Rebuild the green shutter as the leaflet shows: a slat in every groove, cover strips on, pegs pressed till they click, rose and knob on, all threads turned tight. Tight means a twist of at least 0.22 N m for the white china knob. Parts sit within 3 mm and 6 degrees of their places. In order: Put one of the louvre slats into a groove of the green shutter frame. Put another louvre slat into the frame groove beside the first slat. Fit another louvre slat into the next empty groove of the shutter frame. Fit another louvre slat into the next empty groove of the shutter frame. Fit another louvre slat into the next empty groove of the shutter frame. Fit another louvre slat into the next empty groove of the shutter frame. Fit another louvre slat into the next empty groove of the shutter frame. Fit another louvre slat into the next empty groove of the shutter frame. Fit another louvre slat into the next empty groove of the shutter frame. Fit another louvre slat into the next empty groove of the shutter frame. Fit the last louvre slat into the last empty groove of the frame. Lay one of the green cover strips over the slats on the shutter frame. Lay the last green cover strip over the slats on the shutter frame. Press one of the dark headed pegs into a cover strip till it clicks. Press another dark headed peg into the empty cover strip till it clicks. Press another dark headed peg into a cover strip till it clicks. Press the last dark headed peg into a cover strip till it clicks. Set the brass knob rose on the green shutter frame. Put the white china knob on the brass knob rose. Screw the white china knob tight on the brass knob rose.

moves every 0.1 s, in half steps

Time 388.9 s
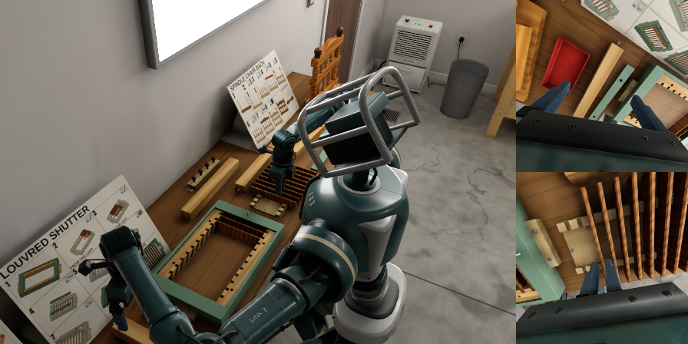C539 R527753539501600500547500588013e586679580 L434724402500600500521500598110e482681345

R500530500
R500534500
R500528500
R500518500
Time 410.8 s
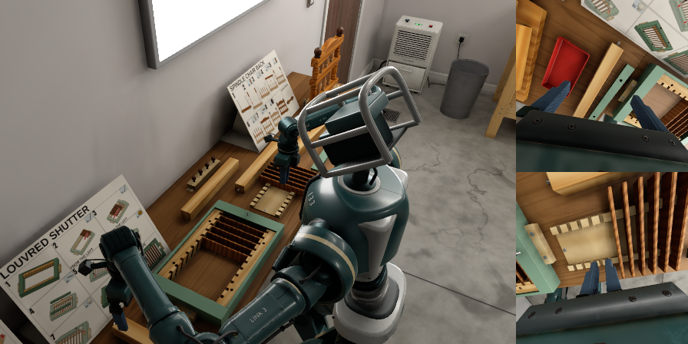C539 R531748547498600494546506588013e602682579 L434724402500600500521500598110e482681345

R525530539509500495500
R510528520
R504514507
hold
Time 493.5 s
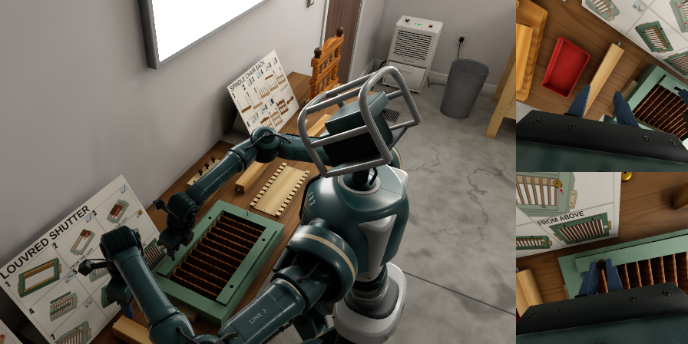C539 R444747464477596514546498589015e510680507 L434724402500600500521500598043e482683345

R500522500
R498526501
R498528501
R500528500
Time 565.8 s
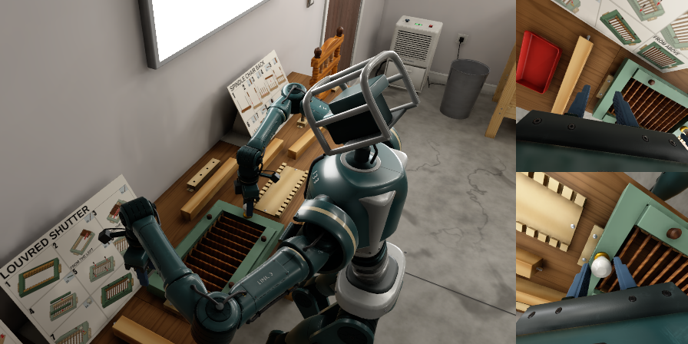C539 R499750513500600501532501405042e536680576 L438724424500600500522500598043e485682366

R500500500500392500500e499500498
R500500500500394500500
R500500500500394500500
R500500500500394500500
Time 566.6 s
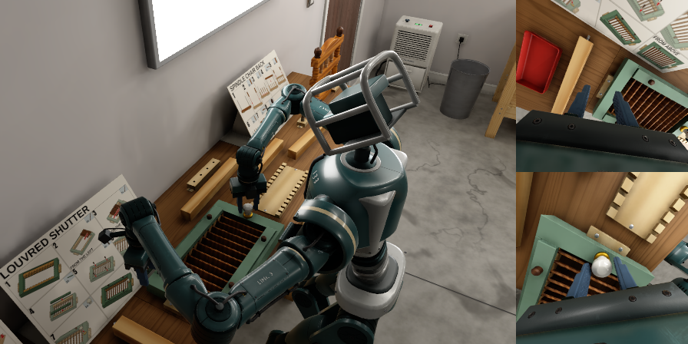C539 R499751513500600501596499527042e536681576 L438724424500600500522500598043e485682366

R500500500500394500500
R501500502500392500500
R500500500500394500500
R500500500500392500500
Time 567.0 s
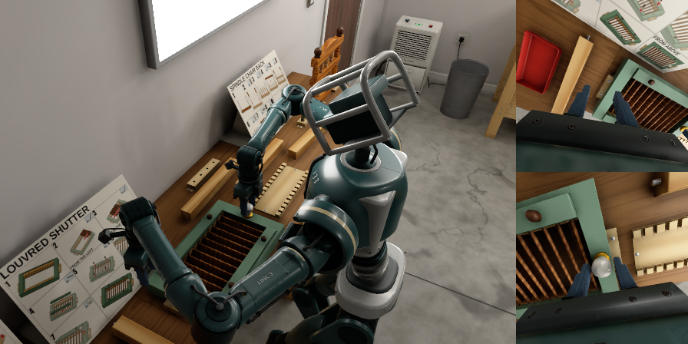C539 R499750514500600501539499592042e536682577 L438724424500600500522500598043e485682366

R500500500502392499500
R500500500502392499500e500494500
R499500498499394498500
R500500500499394498500
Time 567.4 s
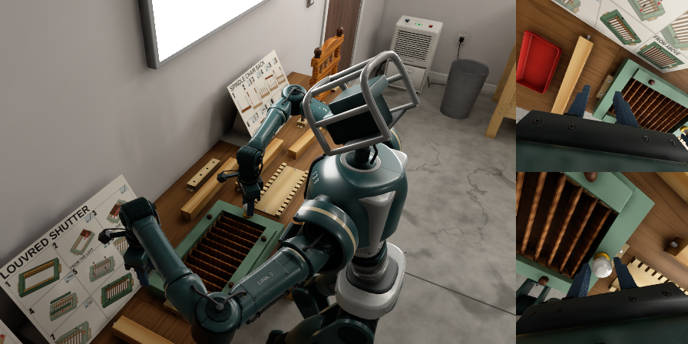C539 R499750513500600501461499592042e536682577 L438724424500600500522500598043e485682366

R500500500500416500500
R500500500500458500500
hold
hold
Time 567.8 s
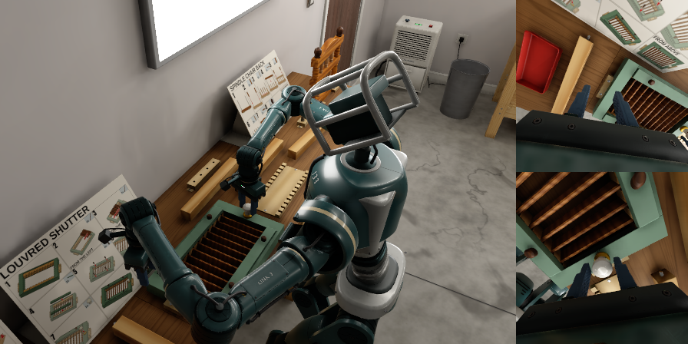C539 R499751514500600501429500570042e536683577 L438724424500600500522500598043e485682366

R500500500500500500460
R500500500500500500460
R500500500500500500460
hold
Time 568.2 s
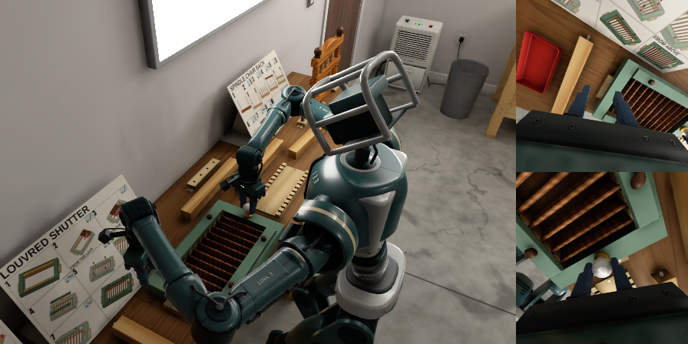C539 R499751514500600501429500570032e536683577 L438724424500600500522500598043e485682367

hold
hold
R502500499500524500500
R502500499500568500500
R502500499500598500500
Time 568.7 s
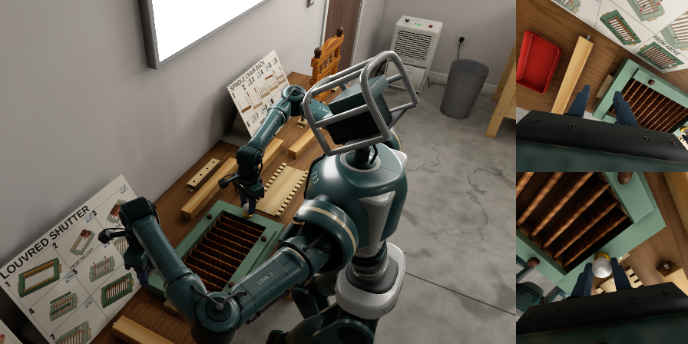C539 R499751514500600501447499585032e536683577 L438724424500600500522500598043e485682366

R502500499500606500500e499492498
R502500499500606500500
R502500499500608500500
R502500499501610502500
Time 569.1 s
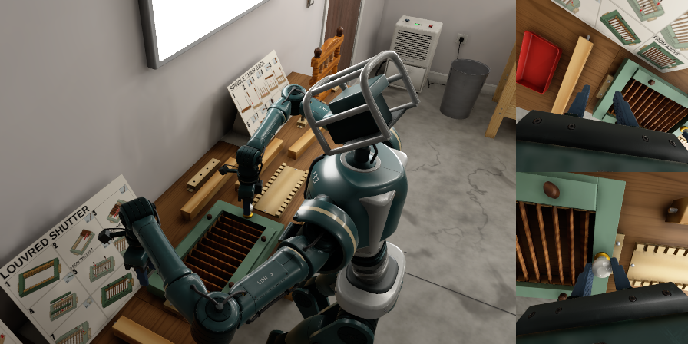C539 R499751514500600501514499599032e536682577 L438724424500600500522500598043e485682366

R502500499501608502500
R502500499500608500500
R502500499500608500500e499494498
R502500499500606500500
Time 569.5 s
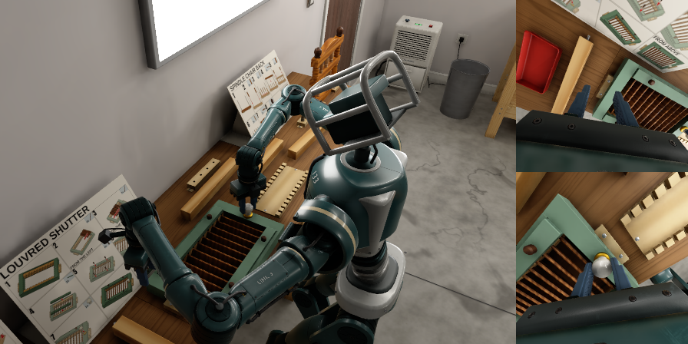C539 R499751514500600501587499549032e536682576 L438724424500600500522500598043e485682366

R502498499500606500500
R502498499500606500500
R501498497500606500500
R501498497500608500500e499492498
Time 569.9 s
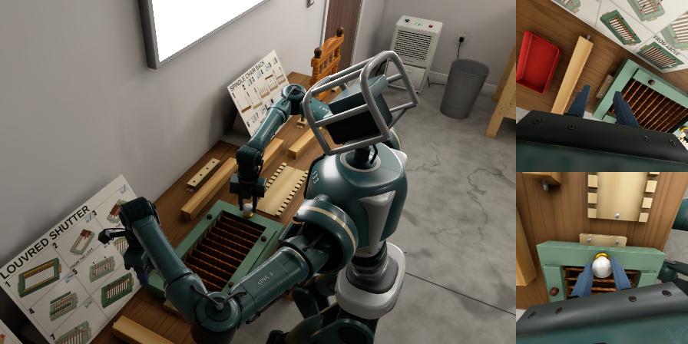C539 R499751514501600501596500472032e536681576 L438724424500600500522500598043e485682366

R499498498501608502500
R499498498501606502500
R500498500501608502500
R500498500501608502500
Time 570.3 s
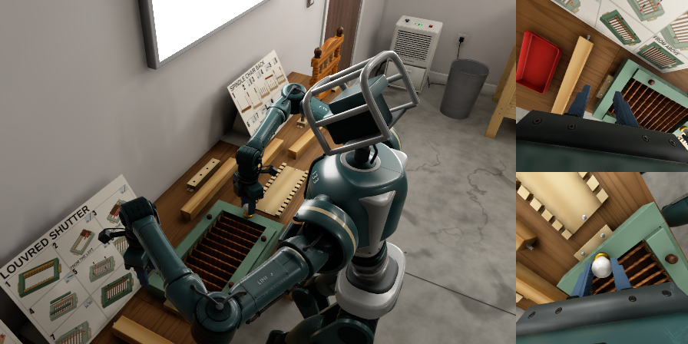C539 R499751514501600501547500411032e536680576 L438724424500600500522500598043e485682366

R500498500501608502500
R500498500501606502500e497490495
R500498500501606502500
R500498500503606501500
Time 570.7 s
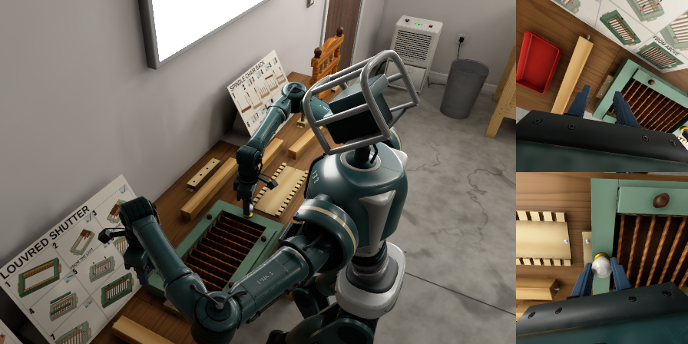C539 R499751514500600500468500405032e536679576 L438724424500600500522500598043e485682366

R500498500503608501500
R500498500503608501500
R500498500502608499500e497490495
R500498500500608500500
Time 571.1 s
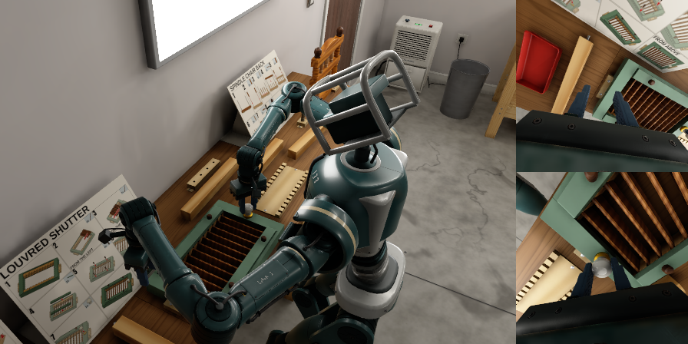C539 R499751514500600501409500458032e536678576 L438724424500600500522500598043e485682366

R500498500500606500500
R500498500500584500500
R500498500500542500500
hold
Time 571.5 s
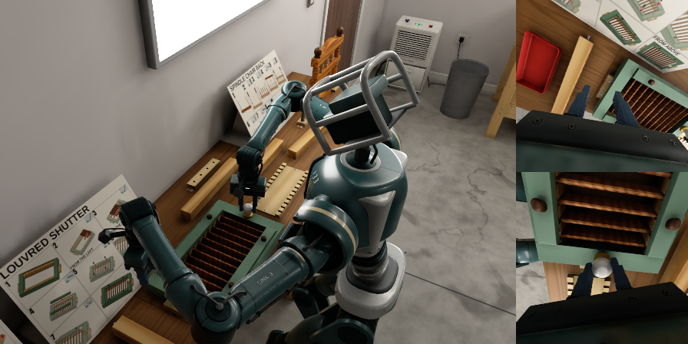C539 R499751514500600501401500513032e536678576 L438724424500600500522500598043e485682366

hold
R500498500500500500510
hold
hold
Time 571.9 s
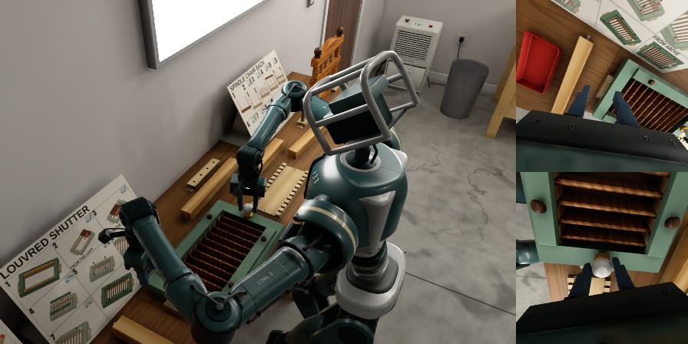C539 R499750514500600501401500514042e536678576 L438724424500600500522500598043e485682366

hold
R500500500500492500500
R500500500500454500500
R502500499500414500500
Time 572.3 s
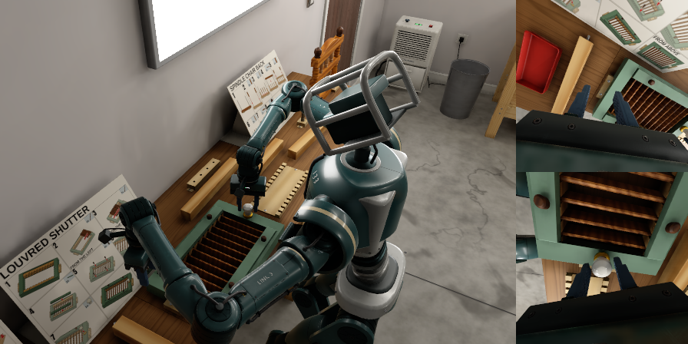C539 R499750514500600501400500500042e536678576 L438724424500600500522500598043e485682366

R502500499502396499500
R500500500502394499500e500496500
R500500500499392498500
R500500500499394498500
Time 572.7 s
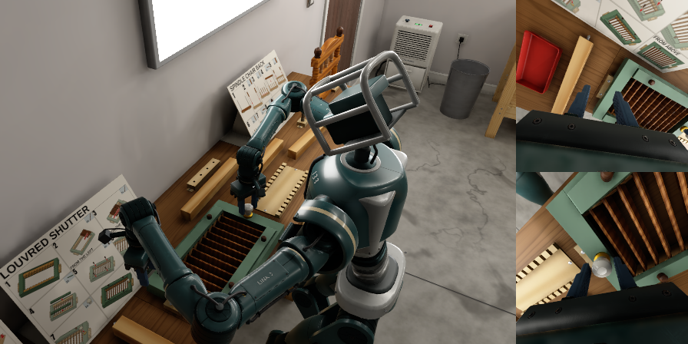C539 R499750513500600501423501436042e536678576 L438724424500600500522500598043e485682366

R500500500500394500500
R498500501500394500500
R500500500500392500500
R500500500500392500500
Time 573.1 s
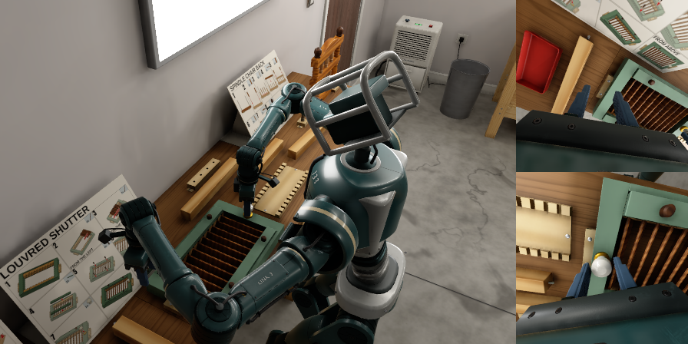C539 R499750513500600501503501400042e536680576 L438724424500600500522500598043e485682366

R500500500500392500500e500498500
R500500500500392500500
R500500500500394500500
R500502500499394498500
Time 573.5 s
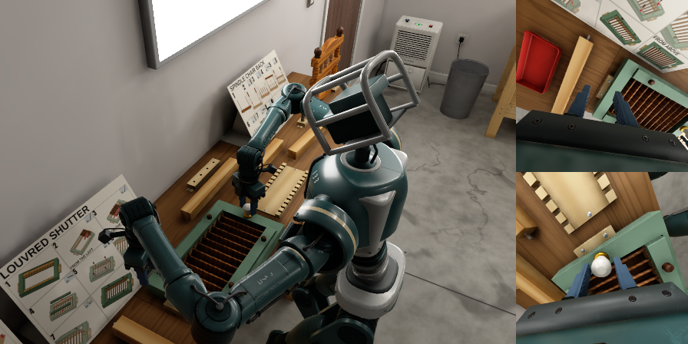C539 R499750513500600501574501432042e536680576 L438724424500600500522500598043e485682366

R500500500501392497500
R500500500500394500500
R500500500500394500500e500500500
R501500502500394500500
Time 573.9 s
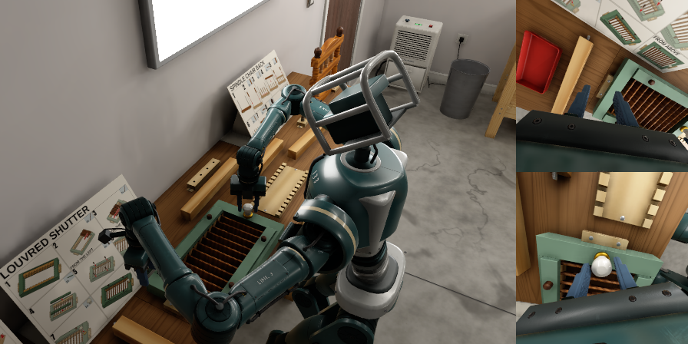C539 R499751513500600501600500506042e536681576 L438724424500600500522500598043e485682366

R500500500500392500500
R500500500499392498500
R500500500501394497500
R500500500500394500500e498498496
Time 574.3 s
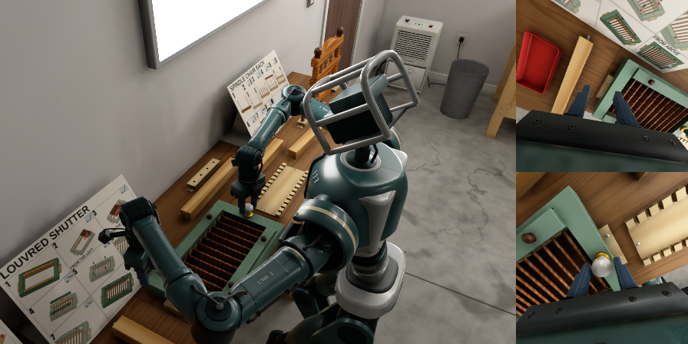C539 R499750514501600501564499577042e536682577 L438724424500600500522500598043e485682366

R500500500500394500500
R500500500500392500500
R500500500500394500500
R500500500500392500500
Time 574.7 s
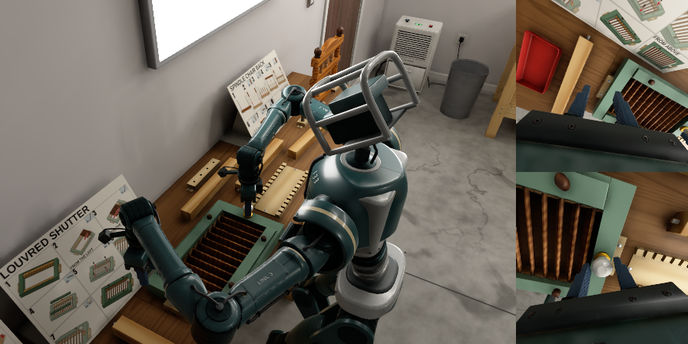C539 R499751514500600501490499599042e536683577 L438724424500600500522500598043e485682366

R500500500502392499500
R500500500502400499500e500494500
R500500500499438498500
R500498500499478498500
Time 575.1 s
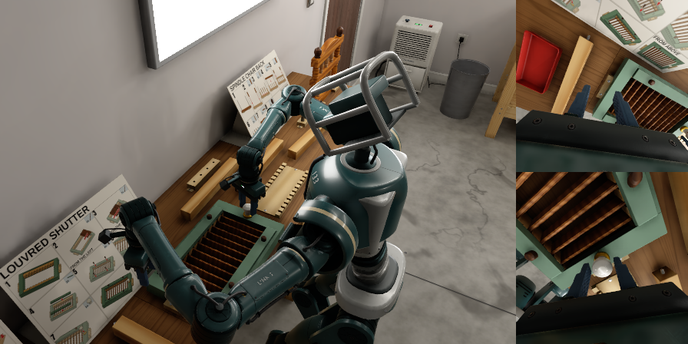C539 R499751514500600501430499571042e536682577 L438724424500600500522500598043e485682367

hold
R500500500501500502460
R500500500501500502460
R500500500500500500460
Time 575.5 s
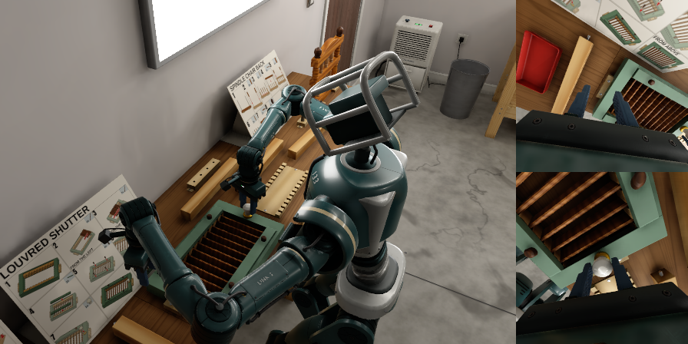C539 R499750514500600501429499570033e536682577 L438724424500600500522500598043e485682367

hold
R500500500499508498500
R500500500500546500500
R500500500500586500500
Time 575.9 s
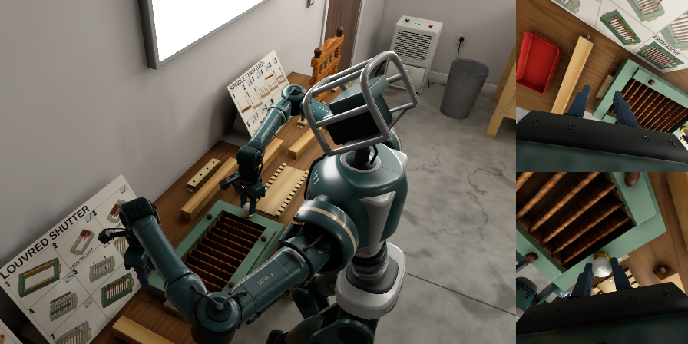C539 R499750514500600502440499580032e536682577 L438724424500600500522500598043e485682367

R500500500498602501500
R500500500498608501500
R500500500500608500500
R500500500500608500500e500492500
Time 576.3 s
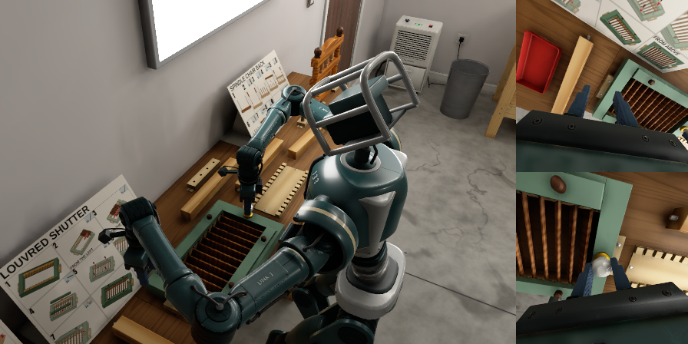C539 R499750514500600501514499599032e536683577 L438724424500600500522500598043e485682367

R500500500498606501500
R500500500498608501500
R500500500501608502500
R500500500501606502500
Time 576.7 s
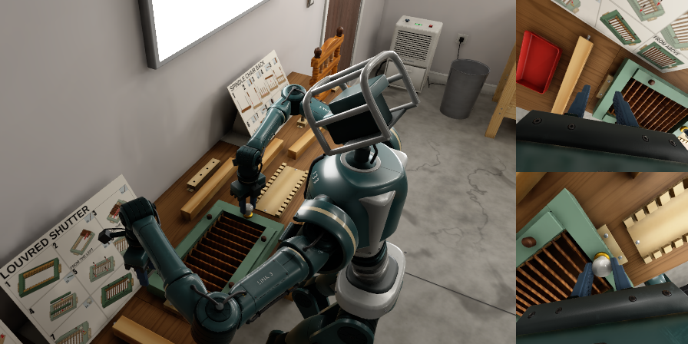C539 R499750514501600501575499566032e536682576 L438724424500600500522500598043e485682366

R500500500499606503500
R500500500499608503500e504492503
R500500500499606503500
R500500500501606502500
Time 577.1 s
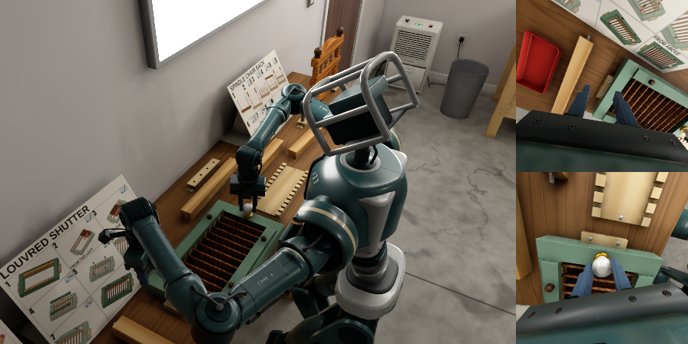C539 R499750514501600501598499482032e536681576 L438724424500600500522500598043e485682367

R500500500501608502500
R500500500502608504500
R500500500502606504500
R500500500502606504500
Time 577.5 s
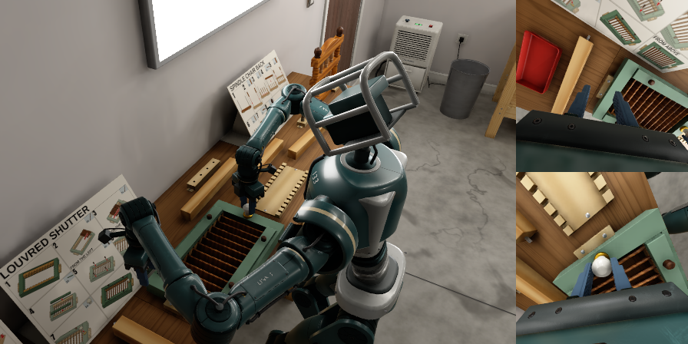C539 R499751514501600500555500417032e536681576 L438724424500600500522500598043e485682367

R500500500504608503500e499486498
R500500500503608501500
R500500500503608501500
R500500500503606501500
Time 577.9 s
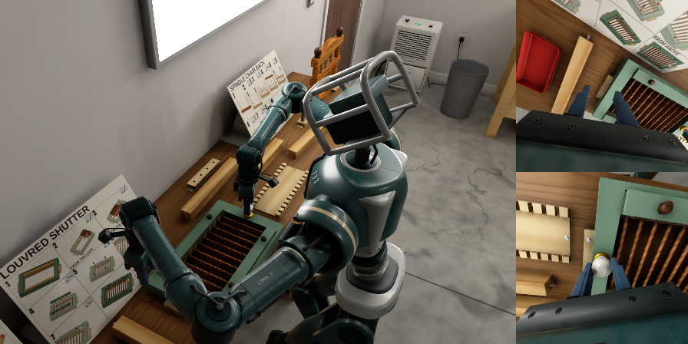C539 R499751514500600500478500402032e536680576 L438724424500600500522500598043e485682367

R500500500503608501500
R500500500502608499500
R502500499502606499500
R502498499502606499500e497486495
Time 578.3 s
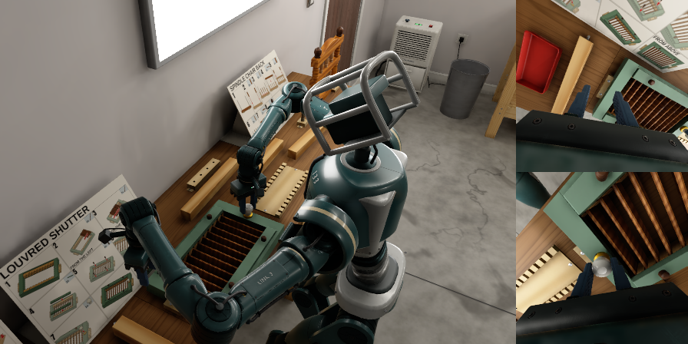C539 R499751514499600500414500448032e536679576 L438724424500600500522500598043e485682366

R502498499502606499500
R500498500502600499500
R500498500499562498500
R500498500499522498500
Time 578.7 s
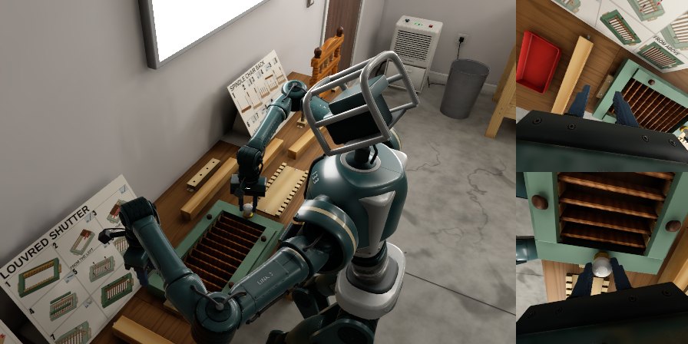C539 R499751514500600501401499512032e536677576 L438724424500600500522500598043e485682366

hold
hold
R502498499499500498510
hold
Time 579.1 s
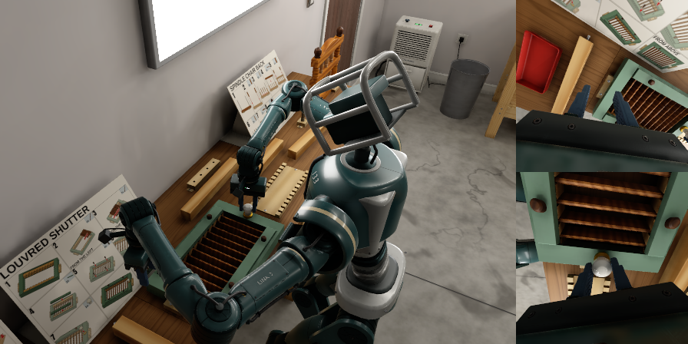C539 R499750514500600501401500514036e536677576 L438724424500600500522500598043e485682366

R500500500
hold
R500502500500492500500
R500500500500456500500
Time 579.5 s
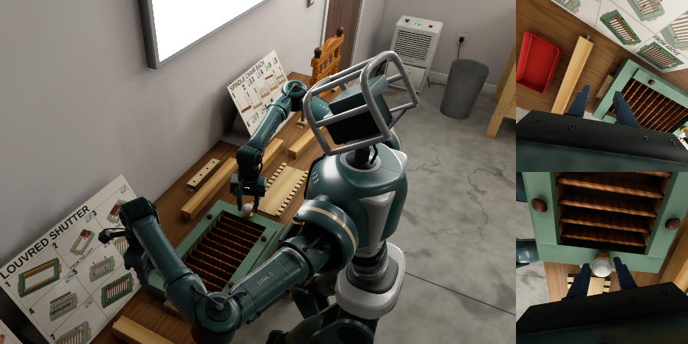C539 R499751514500600501401500511042e536678576 L438724424500600500522500598043e485682366

R500500500500416500500
R500500500500398500500
R500500500500394500500
R500500500502392499500e500496500
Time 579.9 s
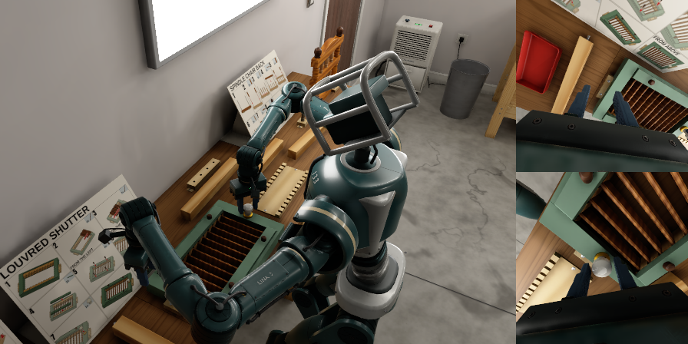C539 R499750513500600501412500453042e536679576 L438724424500600500522500598043e485682366

R500500500502392499500
R500500500500394500500
R500500500499394498500
R500500500499394498500
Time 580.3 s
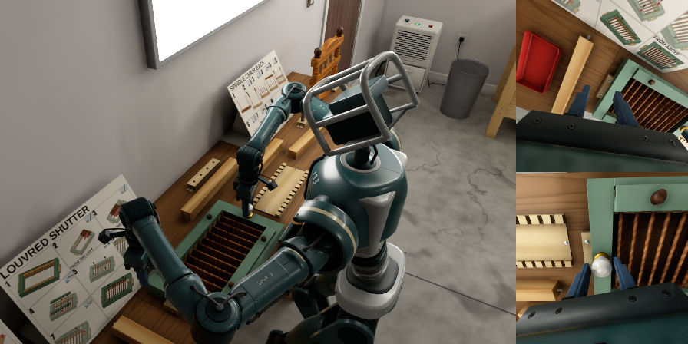C539 R499751514500600501483501401042e536680576 L438724424500600500522500598043e485682367

R500500500500394500500
R500500500500394500500
R500500500500392500500e500498500
R500500500500394500500
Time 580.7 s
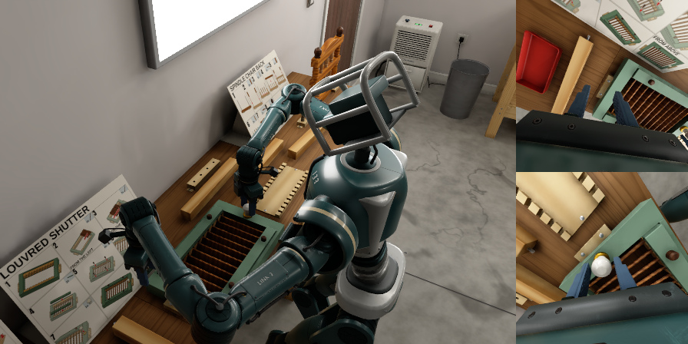C539 R499751514500600501559501420042e536680576 L438724424500600500522500598043e485682367

R500500500500394500500
R500500500499392498500
R500500500499392498500
R500500500500394500500
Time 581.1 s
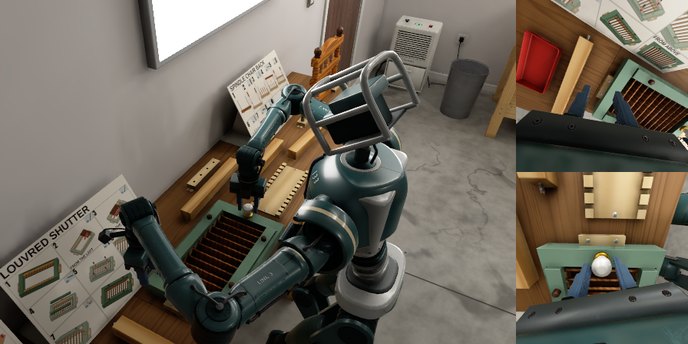C539 R499750513501600501599500487042e536682576 L438724424500600500522500598043e485682366

R500500500500394500500e499496498
R500500500500392500500
R500500500500392500500
R500500500500392500500
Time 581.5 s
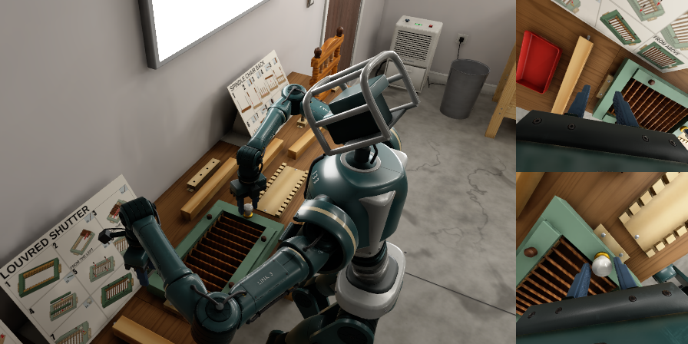C539 R499750513500600501578500562042e536682577 L438724424500600500522500598043e485682366

R500500500502392499500
R500500500502394499500
R500500500499394498500
R500500500499394498500e499498498
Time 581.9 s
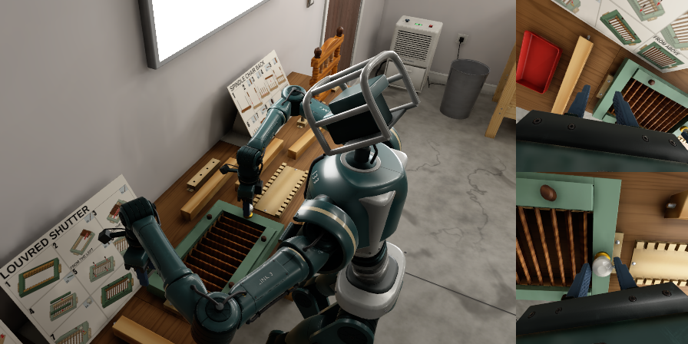C539 R499750513500600501509499600042e536683577 L438724424500600500522500598043e485682366

R500500500500394500500
R500500500500394500500
R500500500500400500500
R500500500500438500500
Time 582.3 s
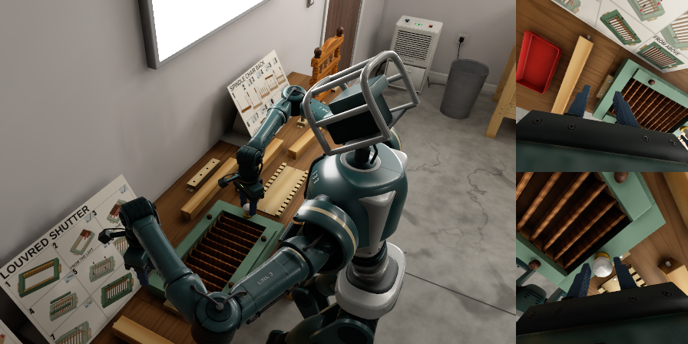C539 R499751513500600501436499577042e536683577 L438724424500600500522500598043e485682366

R500500500500478500500
hold
R500500500500500500460
R500500500500500500460
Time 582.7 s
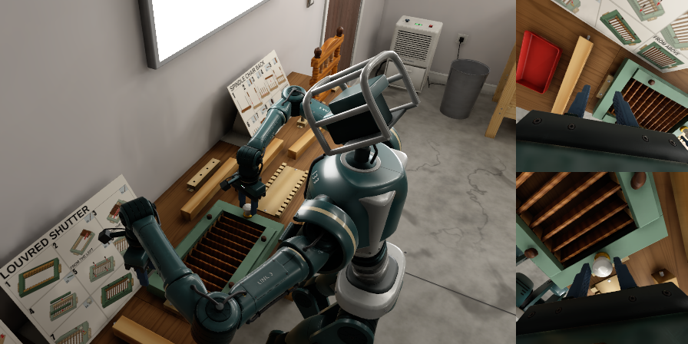C539 R499751513500600501429500570041e536683577 L438724424500600500522500598043e485682366

R500500500502500499460
hold
R500500500500508500500
R500500500500544500500
